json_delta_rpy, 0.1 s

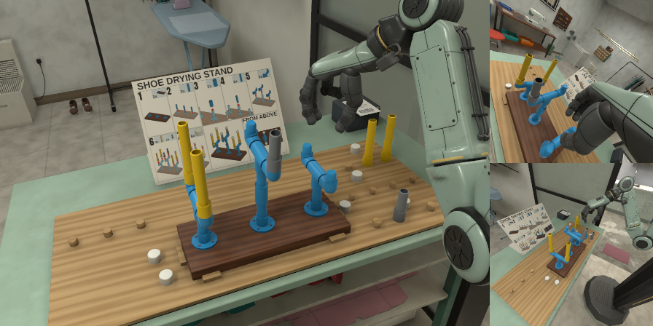R 476 -18 321, 9 4 -100, 92 39 10, 36, tips 19 28 148, 31 84 150, 9 84 150, -13 48 80. Base. Camera -80 436 695, 75 -37 -55, -47 -88 -6

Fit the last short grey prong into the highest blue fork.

{"arm": {"position": {"x": -3.5, "y": -19.4, "z": -14.6}, "rotation": {"roll": 0.0, "pitch": 0.0, "yaw": -0.6}}}
